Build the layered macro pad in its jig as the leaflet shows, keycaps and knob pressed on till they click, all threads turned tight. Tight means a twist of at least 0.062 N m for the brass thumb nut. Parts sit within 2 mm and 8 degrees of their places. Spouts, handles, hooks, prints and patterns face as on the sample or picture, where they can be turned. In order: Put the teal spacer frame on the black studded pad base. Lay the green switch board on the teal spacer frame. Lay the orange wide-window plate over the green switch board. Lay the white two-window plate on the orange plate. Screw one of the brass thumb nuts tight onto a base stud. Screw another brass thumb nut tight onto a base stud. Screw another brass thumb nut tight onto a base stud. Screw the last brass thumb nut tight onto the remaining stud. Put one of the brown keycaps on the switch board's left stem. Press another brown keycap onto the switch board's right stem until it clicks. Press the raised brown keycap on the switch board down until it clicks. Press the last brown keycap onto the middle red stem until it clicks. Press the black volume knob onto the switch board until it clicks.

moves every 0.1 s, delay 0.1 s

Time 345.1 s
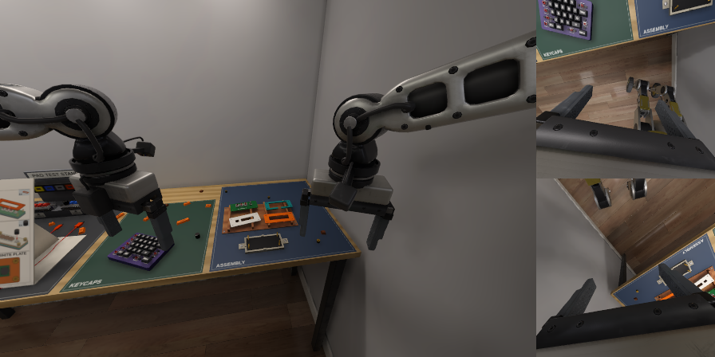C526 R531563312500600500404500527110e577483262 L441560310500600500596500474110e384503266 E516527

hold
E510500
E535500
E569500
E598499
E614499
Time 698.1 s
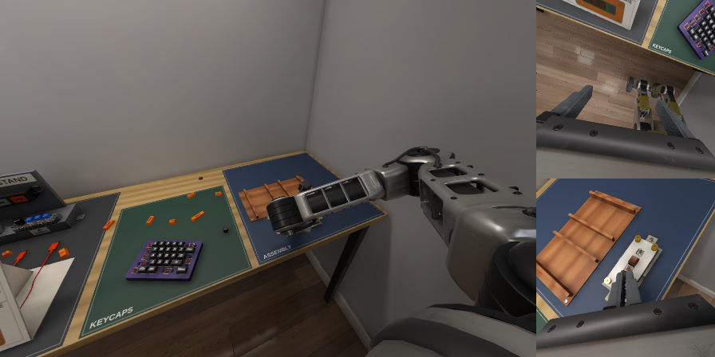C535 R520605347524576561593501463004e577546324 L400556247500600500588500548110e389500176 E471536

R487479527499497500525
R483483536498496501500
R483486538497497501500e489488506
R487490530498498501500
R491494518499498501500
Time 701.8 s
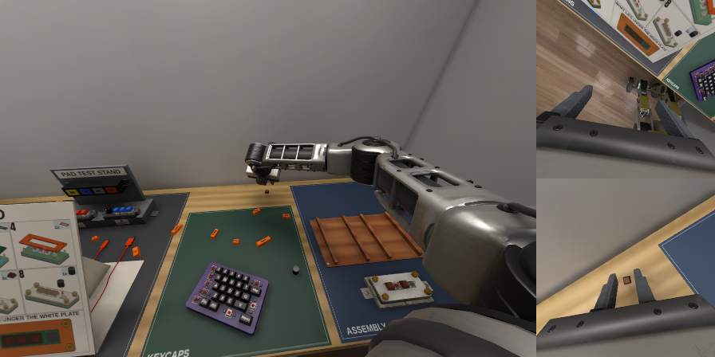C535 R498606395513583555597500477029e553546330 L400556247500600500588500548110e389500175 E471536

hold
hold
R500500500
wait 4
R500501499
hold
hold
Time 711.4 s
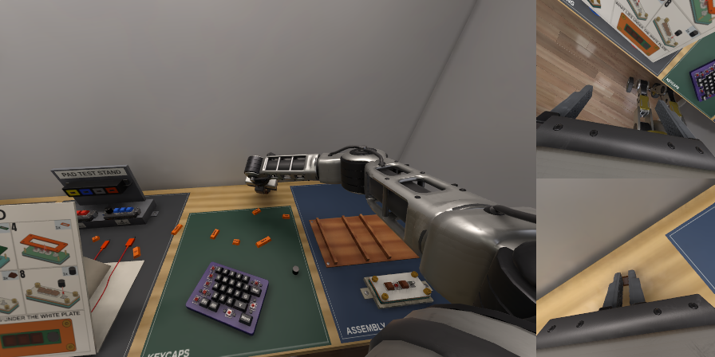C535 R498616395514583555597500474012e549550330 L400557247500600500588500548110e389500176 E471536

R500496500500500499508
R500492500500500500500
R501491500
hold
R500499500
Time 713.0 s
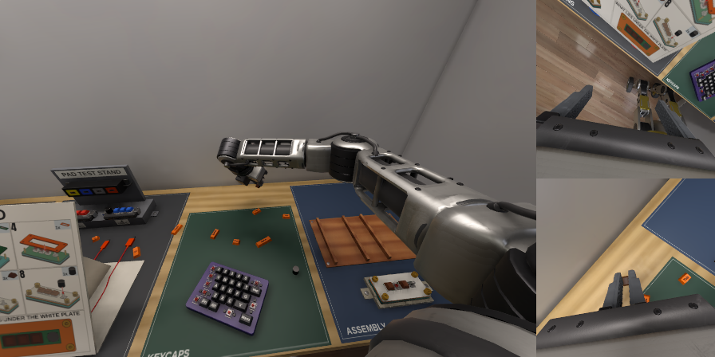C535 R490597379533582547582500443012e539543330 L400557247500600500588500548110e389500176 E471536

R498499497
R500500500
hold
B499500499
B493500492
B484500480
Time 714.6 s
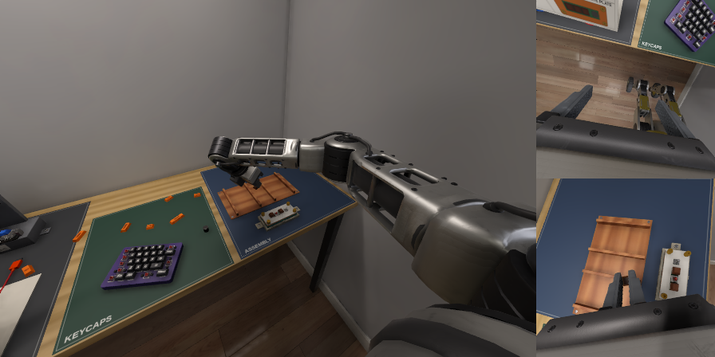C535 R489596378535582545579500439012e538543330 L400556247500600500588500548110e389499176 E471536

B469501461
R498501501 L499501500 B480501475
B492500489
R497501500 L498501500
hold
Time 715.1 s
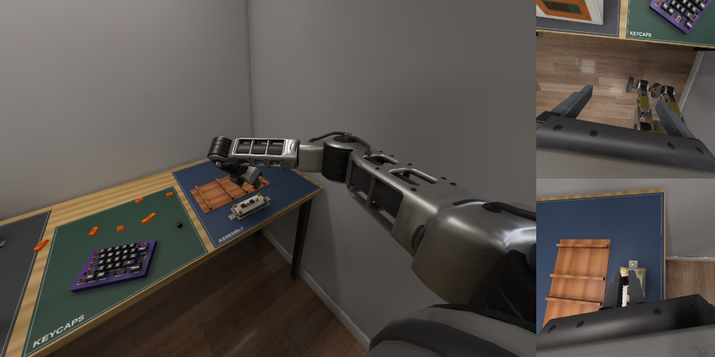C535 R489596378535582545579500439012e538543330 L400557247500600500588500548110e389500176 E471536

hold
R500499500500499500500
hold
hold
hold
R492507489500508500500
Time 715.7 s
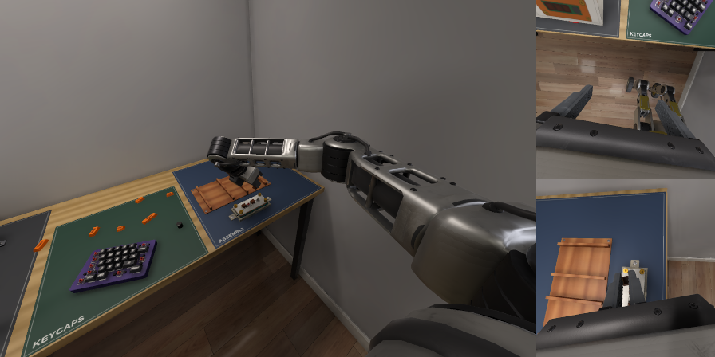C535 R489596378535582545579500439012e538543330 L400557247500600500588500548110e389500176 E471536

R485515480500515500500
R484520480500515500500
R490519487500511500500
R496514494500506500500
R499510498
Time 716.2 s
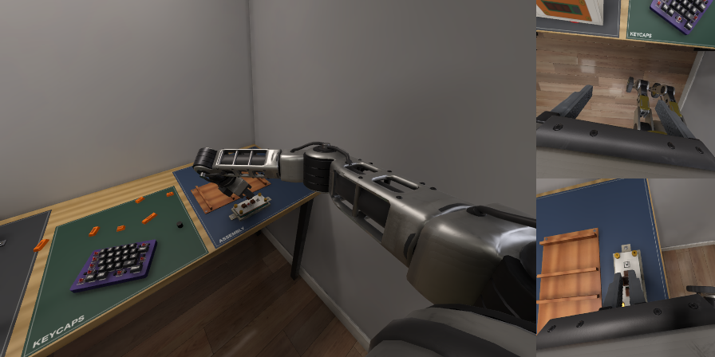C535 R483604370543582537565500424012e527549327 L400557247500600500588500548110e389500176 E471536

hold
hold
hold
hold
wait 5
R499500501
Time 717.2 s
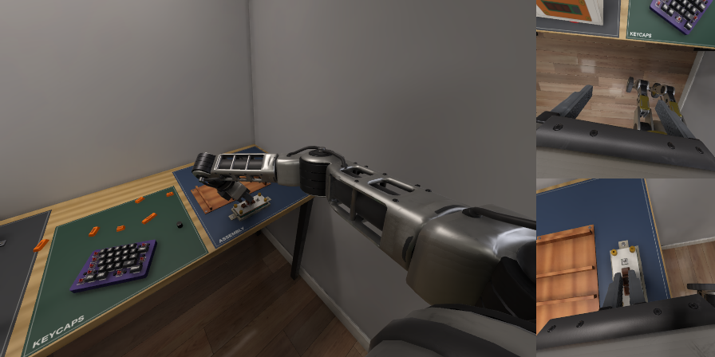C535 R483606370543582537564500424012e526549327 L400557247500600500588500548110e389500176 E471536

hold
hold
hold
R500501501
R500503501500501500500
R500504500
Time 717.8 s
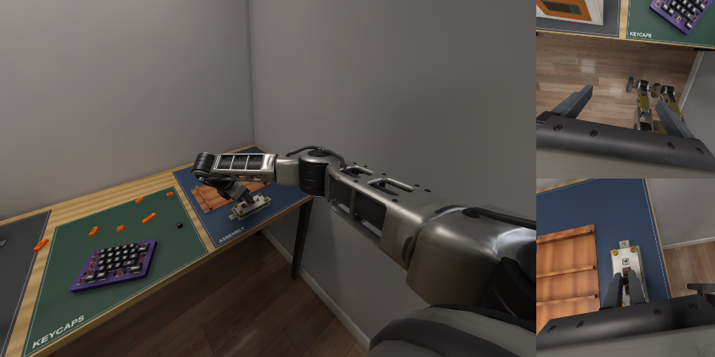C535 R483606370544582536564500423012e526550326 L400557247500600500588500548110e389500176 E471536

R500504500500501500500
R500503500500501500500
R500503500500501500500
hold
hold
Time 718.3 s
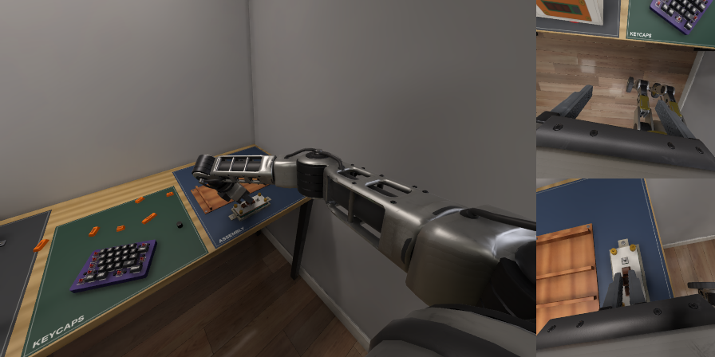C535 R483608370544582536563500422012e525550326 L400557247500600500588500548110e389500176 E471536

hold
R500500499
R500501499
R500501499
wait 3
R501500500
hold
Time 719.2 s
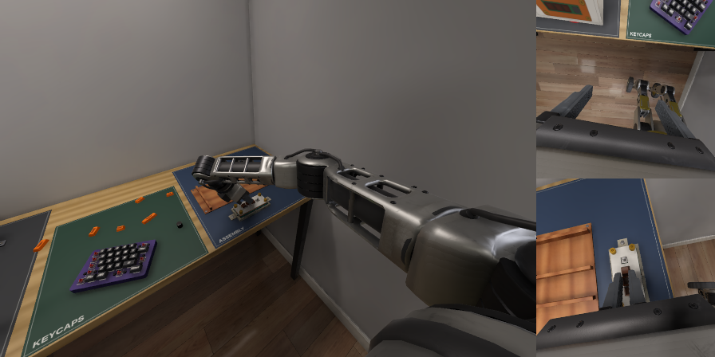C535 R483608370544582536563500422012e525550326 L400557247500600500588500548110e389500176 E471536

hold
hold
R500501500
hold
hold
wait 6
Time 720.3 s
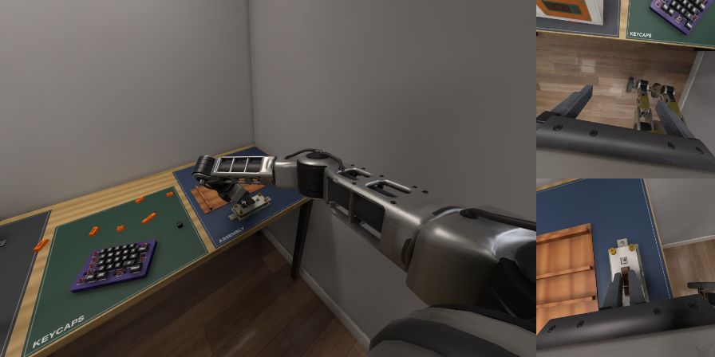C535 R483608370544582536563500422012e525550326 L400557247500600500588500548110e389500176 E471536

hold
R499501501
hold
hold
hold
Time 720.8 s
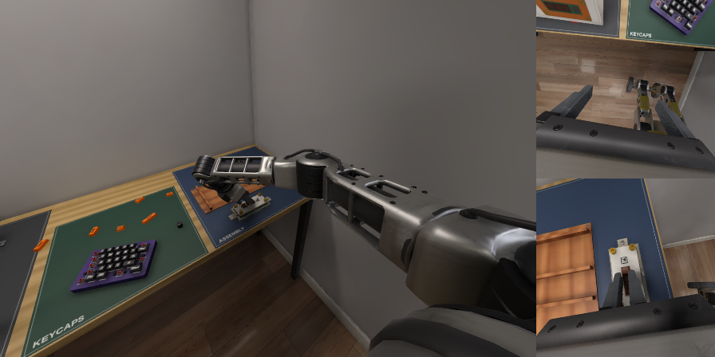C535 R483608370544582535563500422010e525551326 L400557247500600500588500548110e389500176 E471536

R500500500500500501497
hold
R500500501500501500497
hold
R500500500
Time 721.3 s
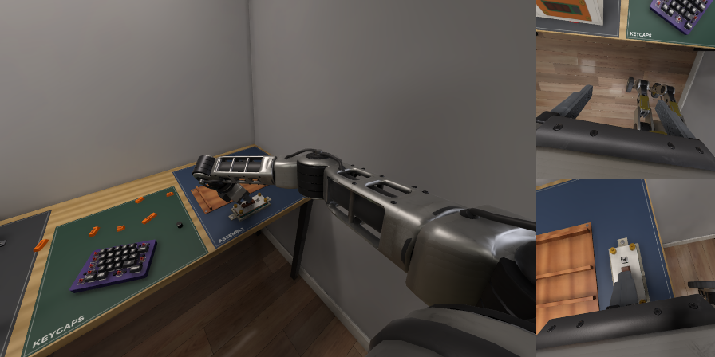C535 R482608370544583535562500422000e525551326 L400557247500600500588500548110e389500176 E471536

hold
R500500500
hold
R500499500
R500498500
R500498500
R500498500
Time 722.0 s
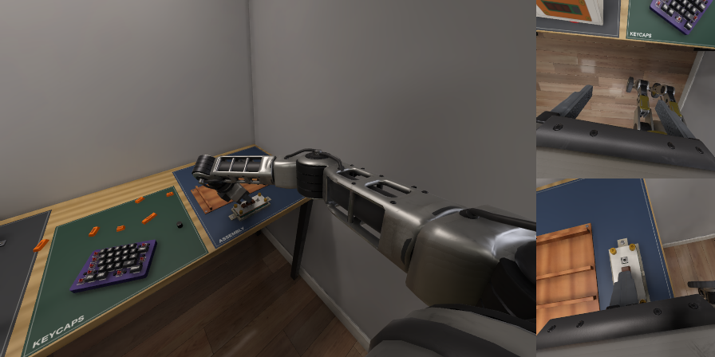C535 R482608370544583535562500422000e525550326 L400557247500600500588500548110e389500176 E471536

R500498500
R500498500499500501500
R500498500498500503530
R499499500494500507500
R499500499490501512500
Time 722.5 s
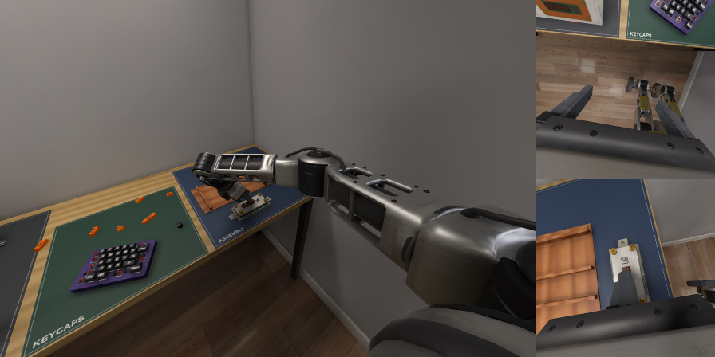C535 R482607370541585533562500422016e527550327 L400557247500600500588500548110e389500176 E471536

R499501499488501516500
R499502499487501517500
R499501498487501516500
R498500498488501516500
R498500499489500515500
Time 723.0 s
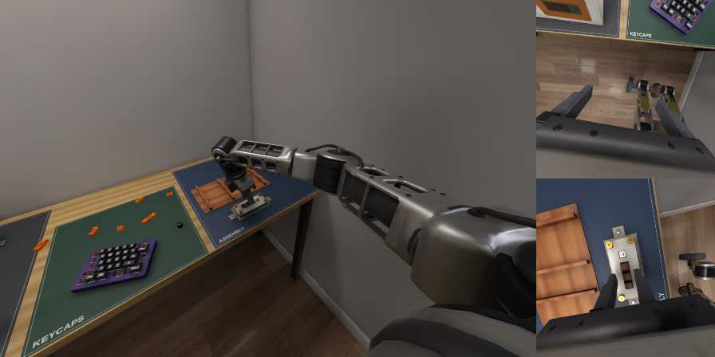C535 R482607369515598511561500421030e538551329 L400557247500600500588500548110e389500176 E471536

R499501499491500512500
R499500500494500507500
R500500500498500503500
hold
R500500500
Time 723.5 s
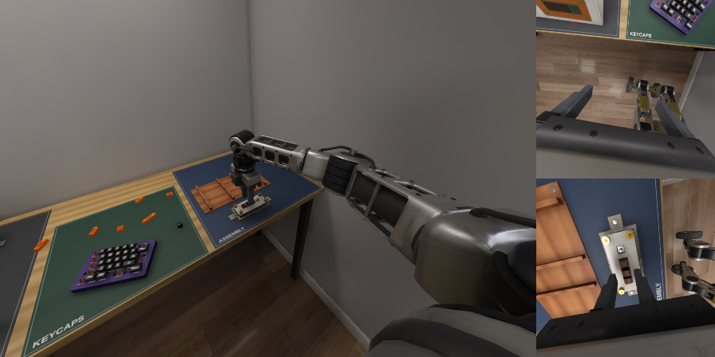C535 R481607369500600500561500421030e541552329 L400557247500600500588500548110e389500176 E471536

hold
hold
R500500500500500500477
hold
hold
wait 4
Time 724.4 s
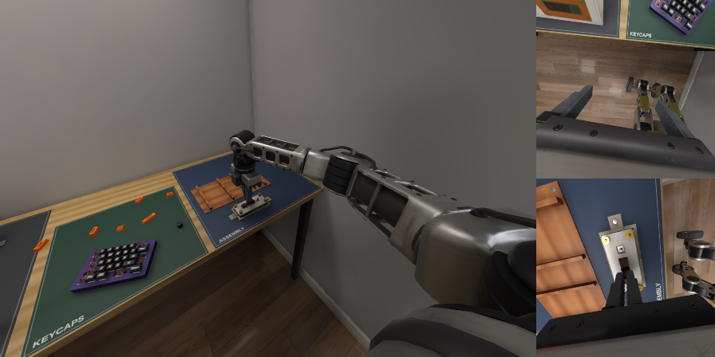C535 R481607369500600500561500421004e541552329 L400557247500600500588500548110e389500176 E471536

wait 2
R500502500500501500500
R500505500
R500507499
R500506499
R500505500
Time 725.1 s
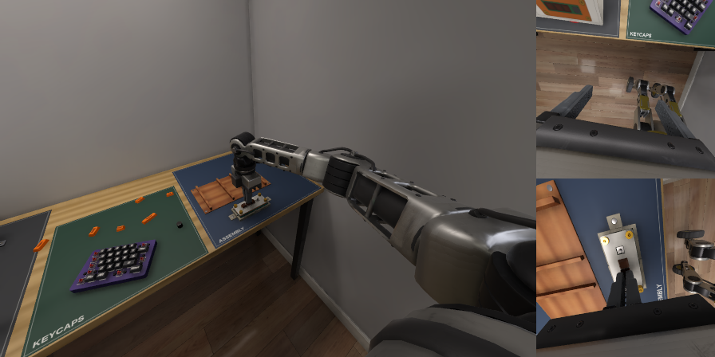C535 R481609369500600500560500420004e541553328 L400557247500600500588500548110e389500176 E471536

R500505500
R500506500
R500506500
R500505500
hold
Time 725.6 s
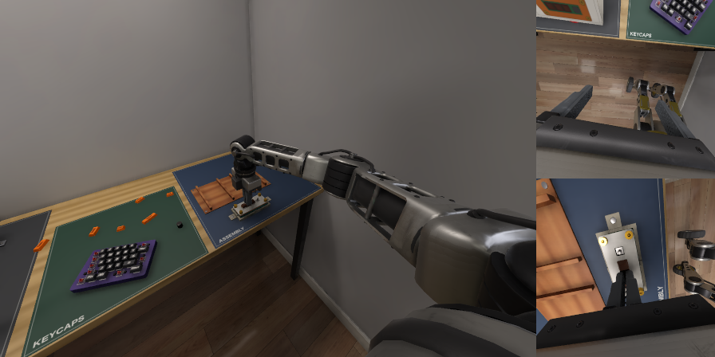C535 R481611369500600500560501420004e541554329 L400557247500600500588500548110e389500176 E471536

hold
R500507500
R500509500
R500511500
R500513500499500499500
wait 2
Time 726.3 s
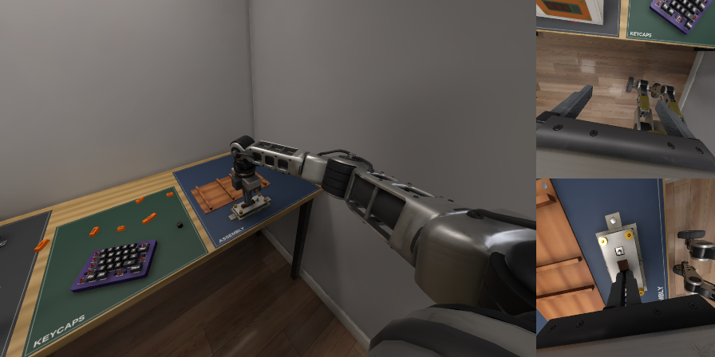C535 R481611370500600500560500420004e540554329 L400557247500600500588500548110e389500176 E471536

R500509500
R500504500
R500499500
R500494500500498500500
R501492498502489500500
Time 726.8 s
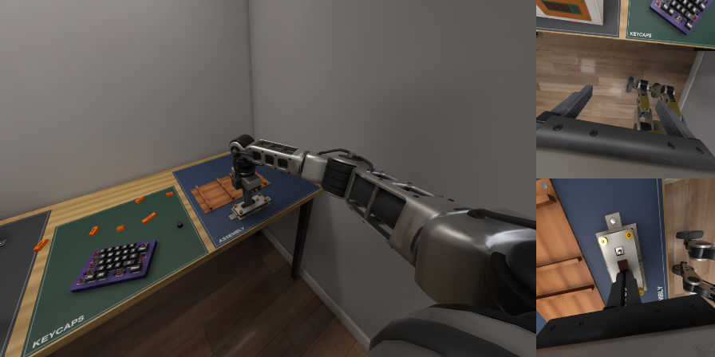C535 R481610369501600500561499421004e540553329 L400557247500600500588500548110e389500176 E471536

R502494497503478499500
R502498496504468497500
R502500495505463497500
R502502495505463497500
R502503495504467497500
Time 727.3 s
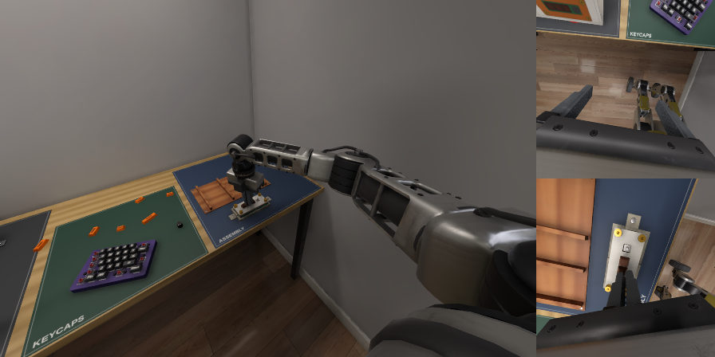C535 R482609367503600509594501467004e545552329 L400556247500600500588500548110e389500176 E471536

R501505497503479499500
R500506499502491500500
R500504500504498499500
R501502501508500498500
R501502502511500498500
